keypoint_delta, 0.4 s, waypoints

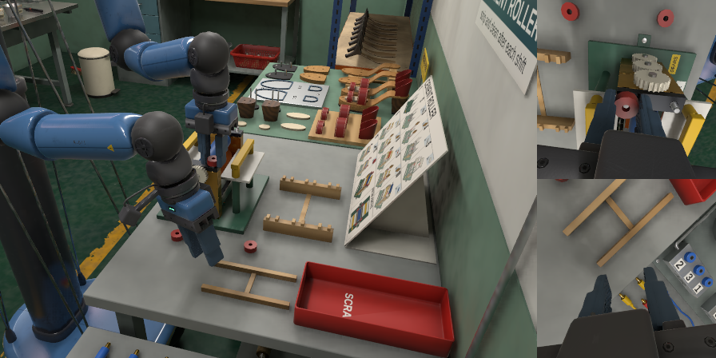R -92 514 565, 29 96 -7, 68 -25 -68, 39. L -103 461 800, 0 100 0, -95 0 31, 26. Base. Camera 1467, 2 54 84, 100 -3 0

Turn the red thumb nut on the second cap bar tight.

R501500499 L502500500519500504481500496 B500500500
